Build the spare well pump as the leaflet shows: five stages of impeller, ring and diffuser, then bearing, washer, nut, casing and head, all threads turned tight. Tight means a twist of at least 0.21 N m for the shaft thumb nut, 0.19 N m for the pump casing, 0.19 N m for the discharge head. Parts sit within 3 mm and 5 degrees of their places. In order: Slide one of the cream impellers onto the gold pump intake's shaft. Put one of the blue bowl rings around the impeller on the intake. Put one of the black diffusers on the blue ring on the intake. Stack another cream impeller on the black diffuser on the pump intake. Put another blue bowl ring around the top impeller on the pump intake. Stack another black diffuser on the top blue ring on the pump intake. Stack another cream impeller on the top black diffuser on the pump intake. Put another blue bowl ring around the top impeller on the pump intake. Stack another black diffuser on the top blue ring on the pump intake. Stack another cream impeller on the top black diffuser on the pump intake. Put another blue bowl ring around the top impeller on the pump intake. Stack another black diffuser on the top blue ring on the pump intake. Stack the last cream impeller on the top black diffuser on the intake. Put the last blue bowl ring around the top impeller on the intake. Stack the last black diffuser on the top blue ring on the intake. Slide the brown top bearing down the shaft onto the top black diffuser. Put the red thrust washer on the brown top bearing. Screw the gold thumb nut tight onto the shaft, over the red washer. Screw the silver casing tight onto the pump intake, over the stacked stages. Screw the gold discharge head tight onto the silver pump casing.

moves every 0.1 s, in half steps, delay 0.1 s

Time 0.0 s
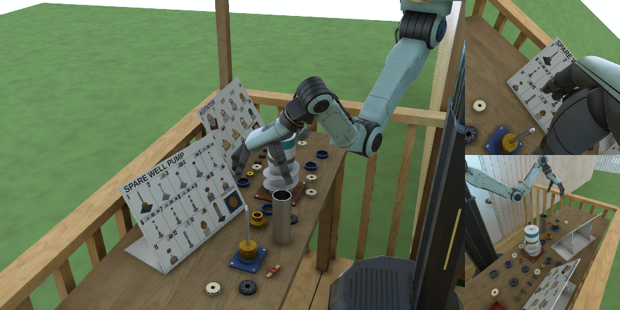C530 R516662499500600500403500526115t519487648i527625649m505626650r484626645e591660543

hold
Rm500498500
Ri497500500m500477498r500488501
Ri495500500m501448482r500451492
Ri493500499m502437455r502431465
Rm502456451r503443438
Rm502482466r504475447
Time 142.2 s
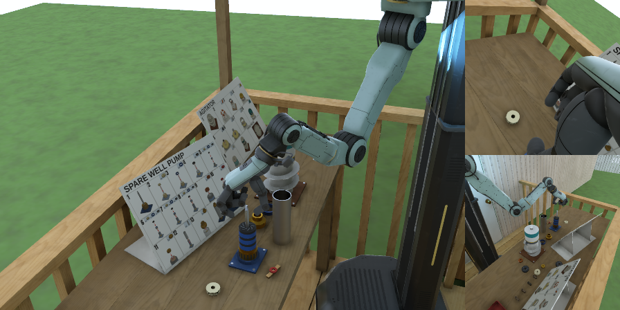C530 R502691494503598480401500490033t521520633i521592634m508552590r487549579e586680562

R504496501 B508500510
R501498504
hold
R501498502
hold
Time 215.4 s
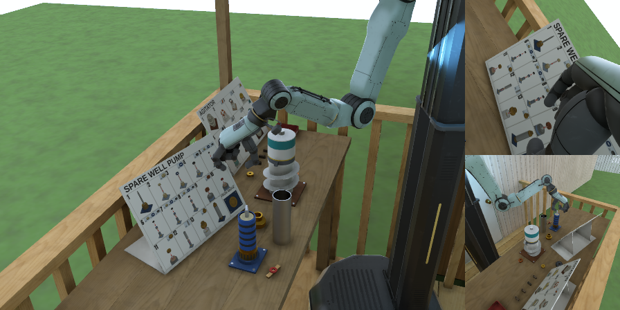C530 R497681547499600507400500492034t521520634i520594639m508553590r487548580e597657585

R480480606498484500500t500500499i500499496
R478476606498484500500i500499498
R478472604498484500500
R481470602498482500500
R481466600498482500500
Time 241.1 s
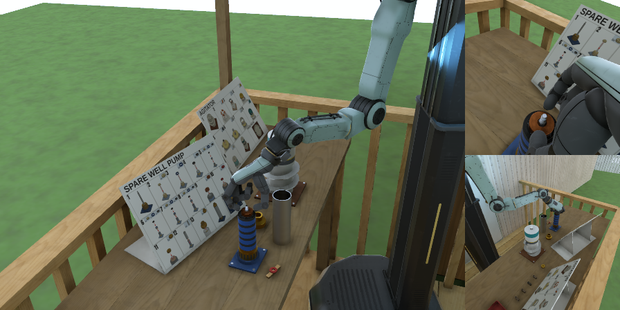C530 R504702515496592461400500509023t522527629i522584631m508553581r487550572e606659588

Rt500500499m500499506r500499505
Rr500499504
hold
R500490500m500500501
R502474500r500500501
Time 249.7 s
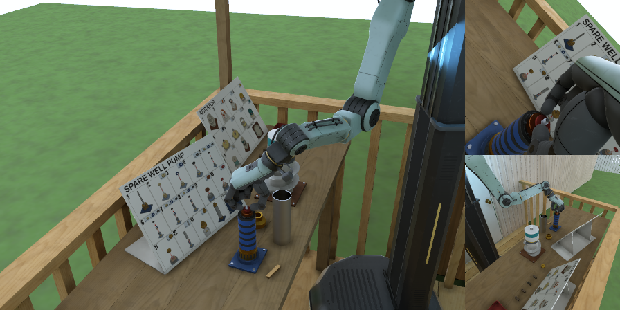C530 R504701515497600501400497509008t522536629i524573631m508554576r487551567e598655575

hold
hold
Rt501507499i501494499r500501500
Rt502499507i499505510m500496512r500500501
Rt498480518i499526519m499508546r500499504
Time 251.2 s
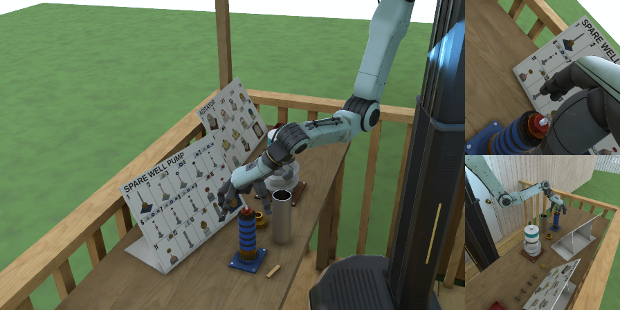C530 R504699515497600501400496509106t520494649i531619651m508620650r487549580e598655575

R500432527500492498500t500510499i500492499m500490500
R497448555500486500500t500510500i500491500m500490500
R494480583500478500500t500510500i500490500m500489500
R494506599500474498500t500511500i500489500m500489500
R493520601500472498500t500510500i500489500m500489500
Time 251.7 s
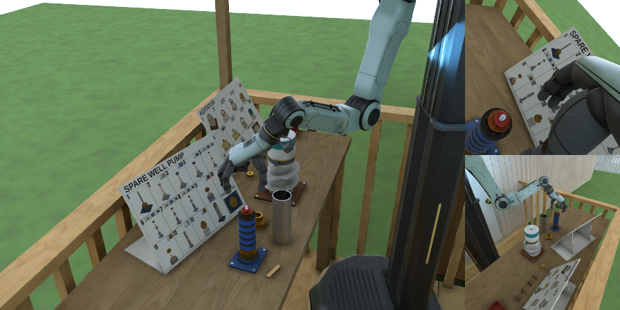C530 R503688529497600501400497495074t520510649i531604650m508603650r487549580e600657582

R494522599500472500500t500510500i500489500m500489500
R494520599500472500500t500509500i500490500m500489500
R496518600500472500500t500508500i500495500m500495500
R495516602500472498500t500502500i500495500m500495500
R495512602500472498500t500503500i500496500
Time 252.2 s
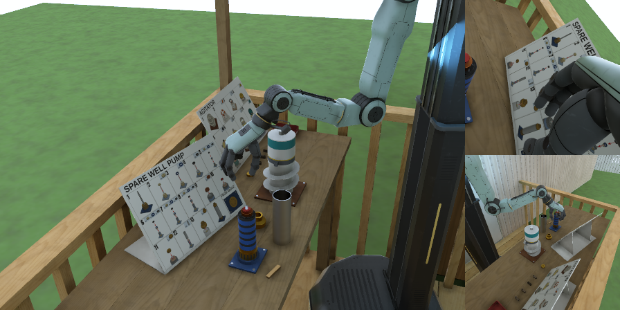C530 R502693557498600500405498468045t520525649i531589650m508588650r487549580e608660596

R498508600500472498500t500501500i500499500m500498500
R500508601500472498500t500499500i500500501
R502510601500474500500t500501500i501500500
R504514600500474500500t500501500i500499500m500501500
R506520598502474499500i500499500m501500500
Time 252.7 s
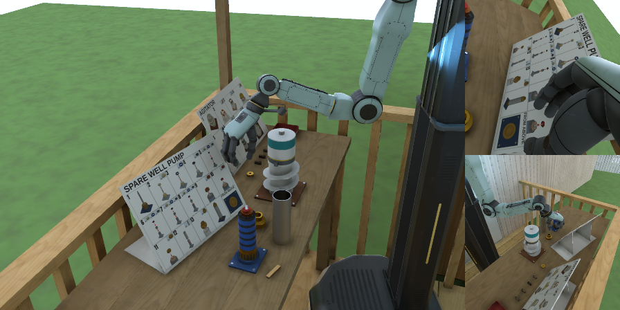C530 R502696585498600498417498444042t520525649i531587650m508586650r487549580e608661602

R508526599502474499500m501500500
R511530596502474499500i500499500m500499500
R514534594503476497500
R516538593502478499500
R517546589502478499500
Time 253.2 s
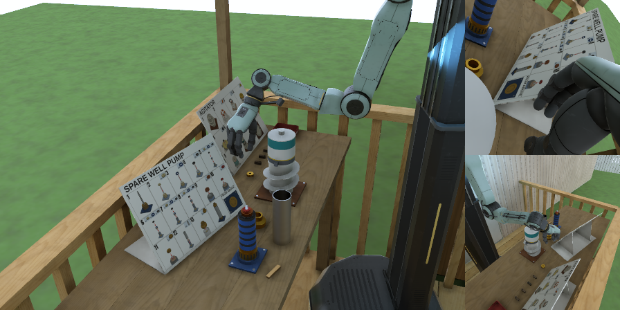C530 R505704611499600499433499426040t520526649i531586650m508585650r487549580e603659609

R516552584502478499500
R514562576502480499500
R513574565502484499500
R509582548502488499500
R507586531502492500500
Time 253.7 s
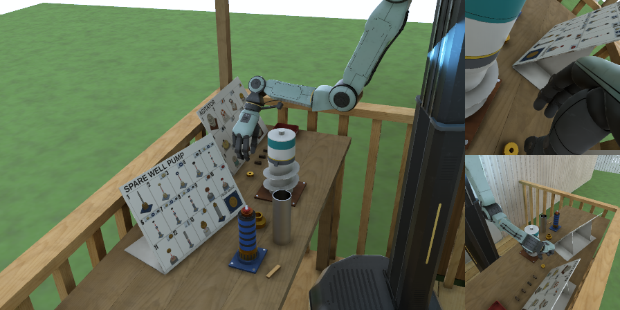C530 R509721632500600499448499415040t520526649i531586650m508585650r487549580e595656618

R504572516
R501552504
R500528500
R500508500502500500500
R500500500
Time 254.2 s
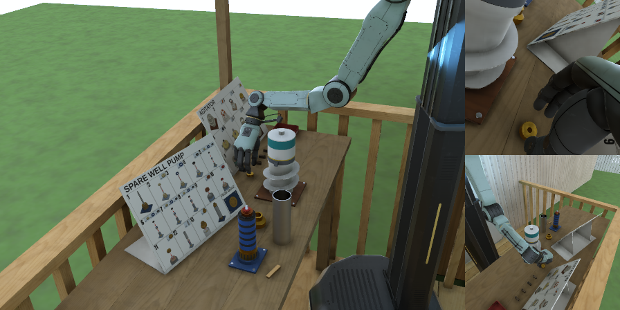C530 R510736635500600500450500414040t520526649i531586650m508585650r487549580e591654622

hold
hold
R500506500
R500516498
R499526498
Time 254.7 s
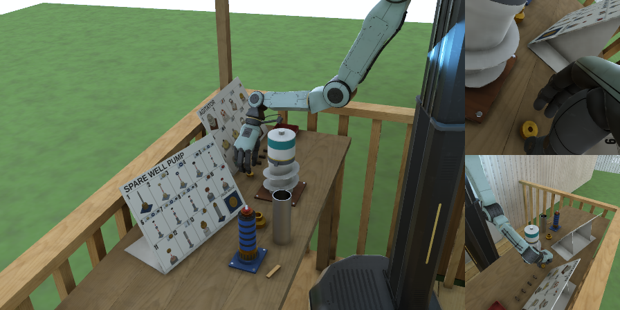C530 R510737635500600500450500414040t520526649i531586650m508585650r487549580e591654622

R499532498
R500528498
R500518500
R500508502
R500504500
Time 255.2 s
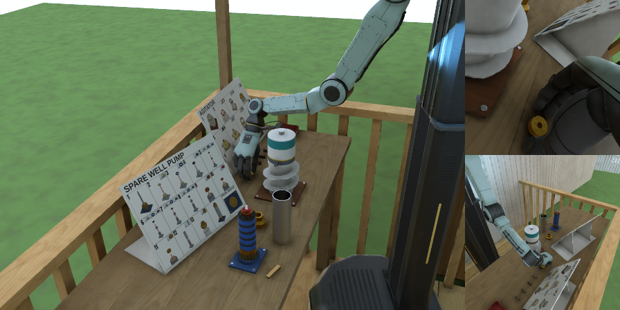C530 R510744635500600500450500414040t520526649i531586650m508585650r487549580e588653623

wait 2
Rt500501500i500498500
Rt500505500i500495500m500496500
Rt500506500i500494500m500495500
Rt500506500i500494500m500495500
Rt500506500i500494500m500495500
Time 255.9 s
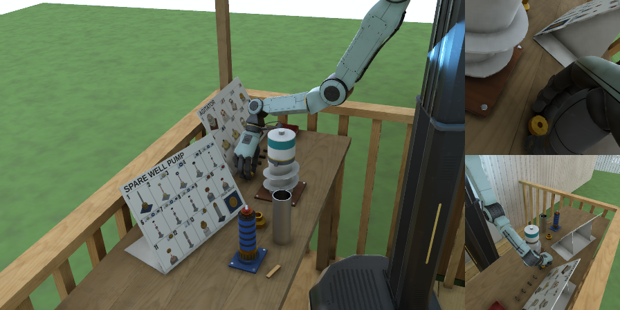C530 R510744635500600500450500414032t520530649i531580650m508581650r487549580e588653623

Rt500506500i500494500m500495500
Rt500506500i500494500m500495500
Rt500506500i500494500m500495500
Rt500502499i500498499m500498500
Rt500507498i499497499m500498499
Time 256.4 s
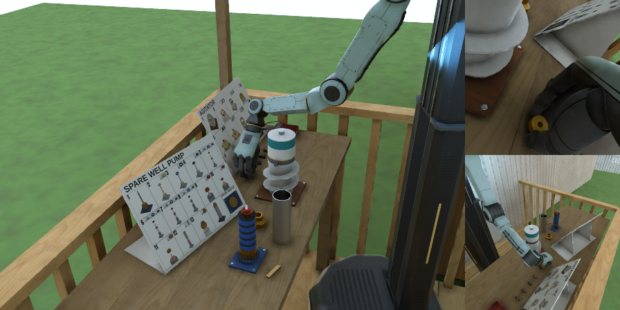C530 R510744635500600500450500414022t520534650i531573651m508575650r487549580e588653623

R500502500t501512496i499495498m500497498r500500497
Rt501517496i499493498m500495498r500500496
Rt501515497
R500492500t501514497m499494498r500500497
R498480500m499494497r500500497
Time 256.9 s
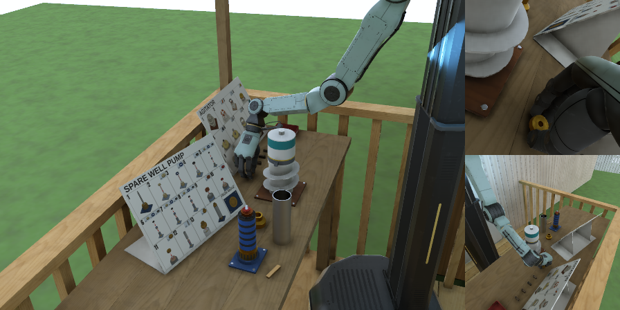C530 R510744635500600500450500414019t519536649i531573650m508575650r487549576e588653623

R498458493r500500497
R499434481t502513496r500501497
R498426458r500501497
R498428434
R498440417m500494498r500501497
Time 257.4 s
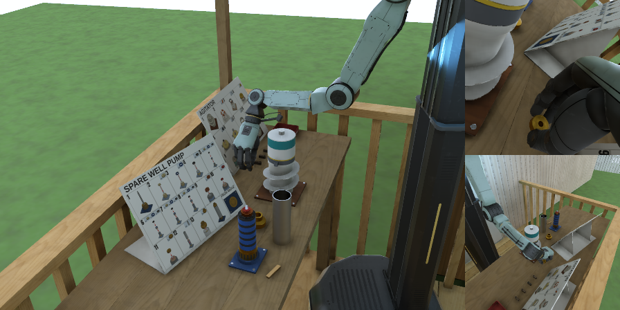C530 R509731630499600500450500414019t520536649i531573650m508575649r487550571e594656618

R496450408
R495458402
R496462400r499501499
R495464402
R495466402
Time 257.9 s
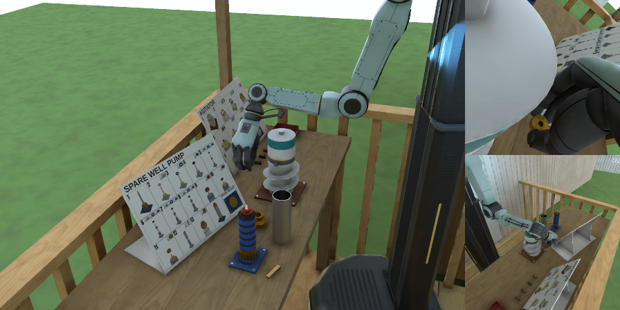C530 R508717605500600501450501414019t520536649i531573650m508575650r486551568e601659609

R493466402
R496464400
R496464400
R495466402
R495464402
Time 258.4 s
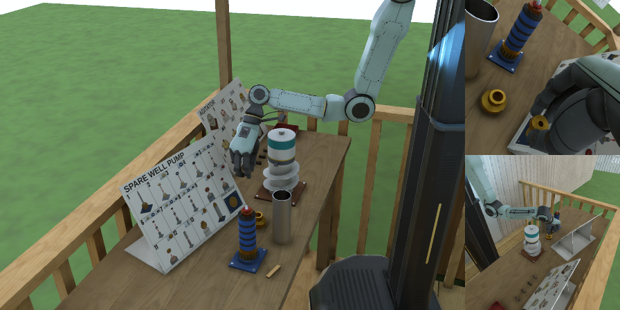C530 R507707578500600501450501414019t520536649i531573650m508575650r486551568e603660602

R495462402
R495462402
R497460403
R497458404
R496458406
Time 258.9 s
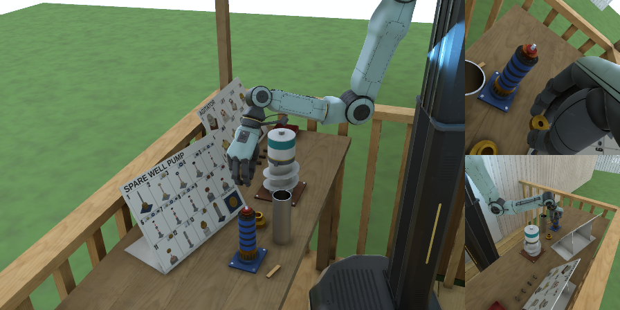C530 R506697551500600501450501414019t520536649i531573650m508575650r486551568e599658596

R496458406
R495458404
R495468404
R496484406
R498506432
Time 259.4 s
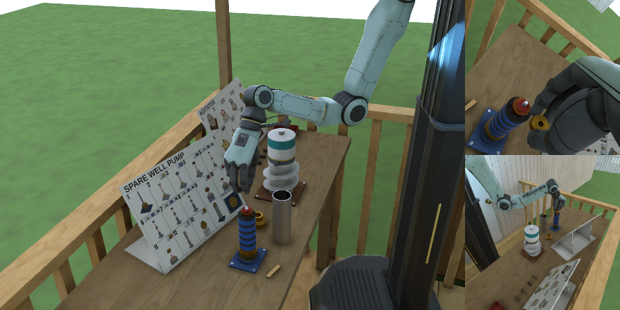C530 R504686524500600501450501414019t520536649i531573650m508575650r486551568e590655586

R498526465
R500526490i498492498
hold
hold
hold
